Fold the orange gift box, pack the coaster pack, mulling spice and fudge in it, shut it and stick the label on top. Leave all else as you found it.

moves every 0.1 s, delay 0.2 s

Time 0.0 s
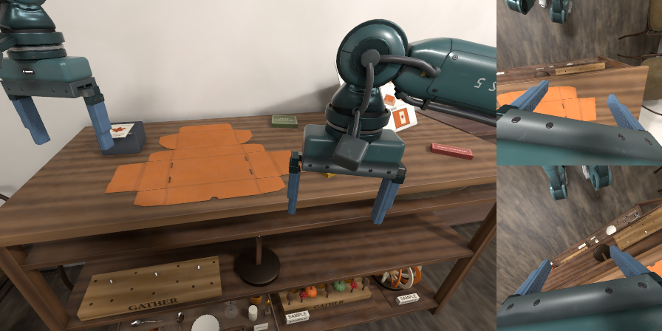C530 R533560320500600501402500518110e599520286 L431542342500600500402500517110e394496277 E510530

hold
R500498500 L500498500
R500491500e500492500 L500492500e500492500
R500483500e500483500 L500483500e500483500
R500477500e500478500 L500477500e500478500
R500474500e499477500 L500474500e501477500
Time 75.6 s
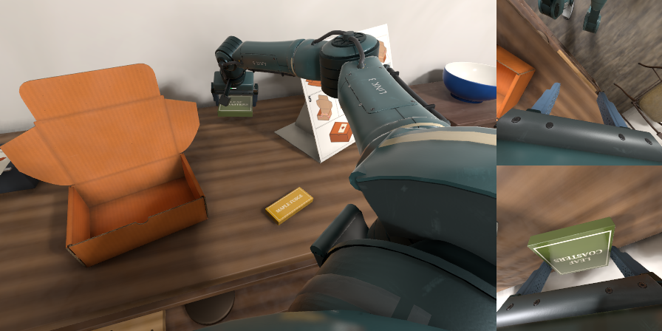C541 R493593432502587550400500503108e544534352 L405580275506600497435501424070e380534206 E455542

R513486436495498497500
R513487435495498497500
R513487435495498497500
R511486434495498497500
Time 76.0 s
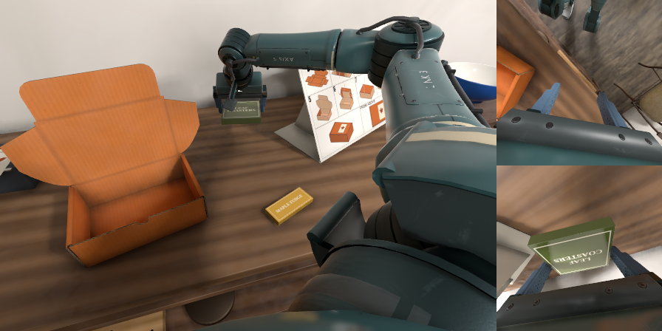C541 R498586406503589545400504500108e563530348 L405580275506600497435501424070e380534206 E455542

R504487434495497498500
R493490435496493499500
R481492438496490501500e493493502
R469494442496488502500e480486507
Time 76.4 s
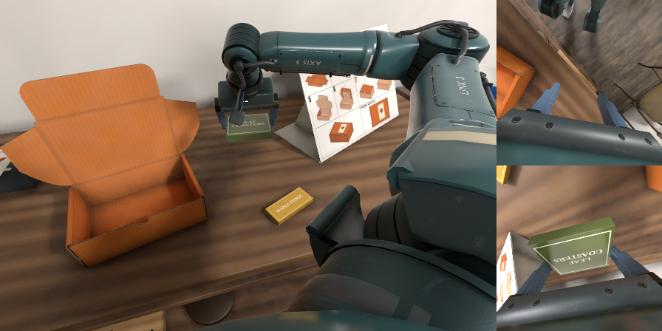C541 R502580378505592539400507496108e573530343 L405580275506600497435501424070e380534206 E455542

R458497447497486502500e466483512
R448500456497487502500e451482514
R441502466497489501500e441484513
R436503475498490501500e434487508
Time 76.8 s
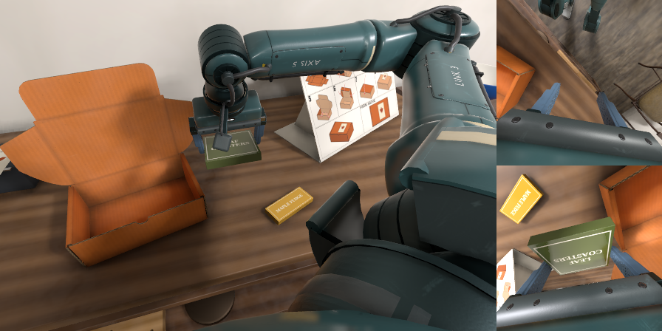C541 R489577352496593536403504478108e565525346 L405579275506600497435501424070e380534206 E455542

R435504481498491501500e435492503
R438504485498492501500e442496499
R445504487498493502500e449499495
R460503490499495501500
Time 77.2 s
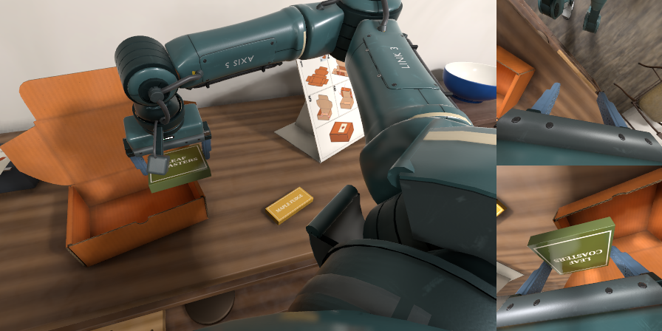C541 R463578341490594532407502464108e538519350 L405579275506600497435501424070e380534206 E455542

R475501494499496501500
R488501497
hold
hold
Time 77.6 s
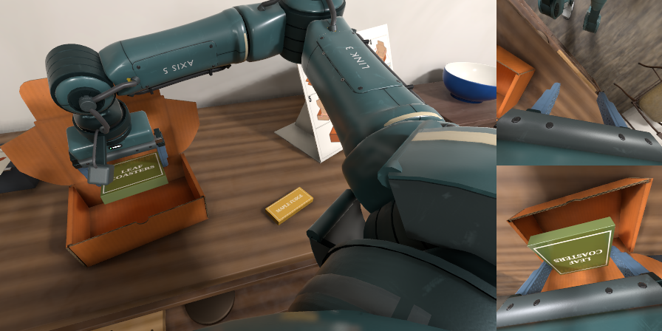C541 R445579337487595530410501456108e522519348 L405579275506600497435501424070e380534206 E455542

R498510500500500500496
R496521501500499500500
R496529502
R496533502500499500500
